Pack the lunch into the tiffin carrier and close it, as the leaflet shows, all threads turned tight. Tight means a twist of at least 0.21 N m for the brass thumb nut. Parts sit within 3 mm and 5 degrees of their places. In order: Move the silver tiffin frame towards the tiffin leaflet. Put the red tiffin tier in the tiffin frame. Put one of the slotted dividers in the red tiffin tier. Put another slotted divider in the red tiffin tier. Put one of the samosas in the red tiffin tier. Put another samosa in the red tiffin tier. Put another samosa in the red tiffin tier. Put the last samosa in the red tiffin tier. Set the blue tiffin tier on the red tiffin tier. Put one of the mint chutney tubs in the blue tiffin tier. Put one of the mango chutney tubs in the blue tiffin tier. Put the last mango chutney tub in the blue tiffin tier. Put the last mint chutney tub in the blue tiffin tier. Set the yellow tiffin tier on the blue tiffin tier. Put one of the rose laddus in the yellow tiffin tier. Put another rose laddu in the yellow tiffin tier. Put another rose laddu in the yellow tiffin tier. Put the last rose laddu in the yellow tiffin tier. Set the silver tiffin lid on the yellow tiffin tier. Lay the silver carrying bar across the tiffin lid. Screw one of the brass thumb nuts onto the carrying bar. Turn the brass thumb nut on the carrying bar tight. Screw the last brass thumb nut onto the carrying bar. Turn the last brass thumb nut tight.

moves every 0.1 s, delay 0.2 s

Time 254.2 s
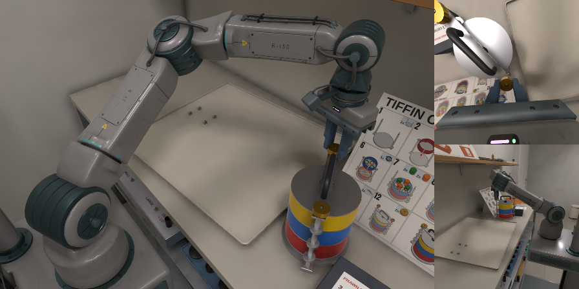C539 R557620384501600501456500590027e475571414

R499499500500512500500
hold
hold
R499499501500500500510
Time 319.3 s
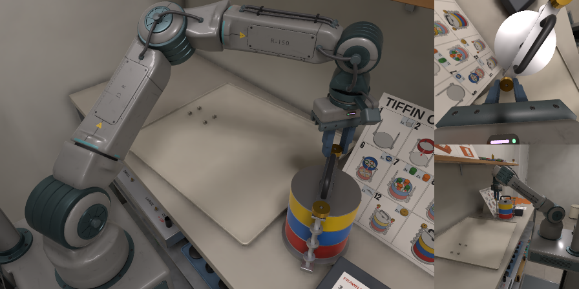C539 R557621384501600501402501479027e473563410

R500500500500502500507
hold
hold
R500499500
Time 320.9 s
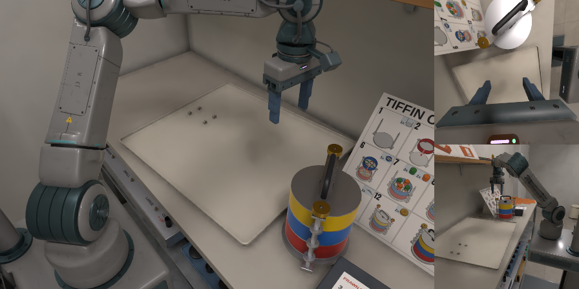C539 R532602396501600501420501440070e446548409

R497499504
hold
R500500501
hold
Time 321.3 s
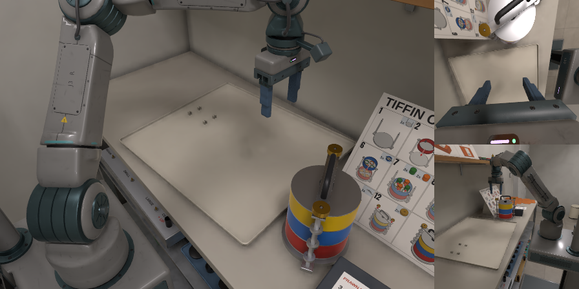C539 R529601399501600501424501435070e441547408

hold
hold
hold
hold
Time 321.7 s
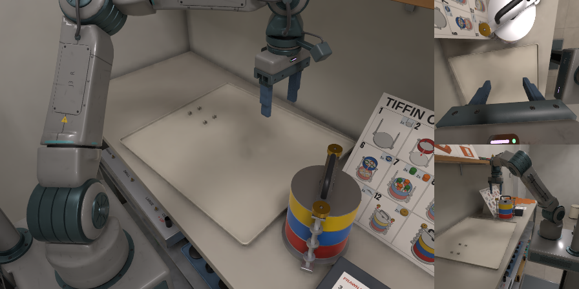C539 R528601399501600501424501435070e441547408

hold
hold
hold
hold
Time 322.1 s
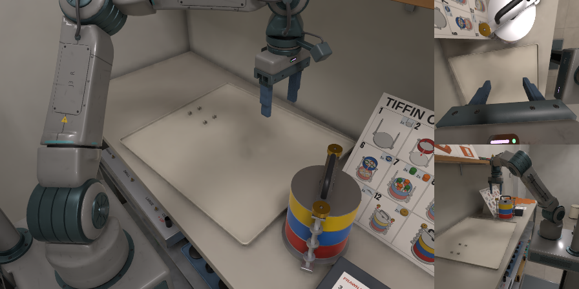C539 R529601399501600501424501435070e441547409

done
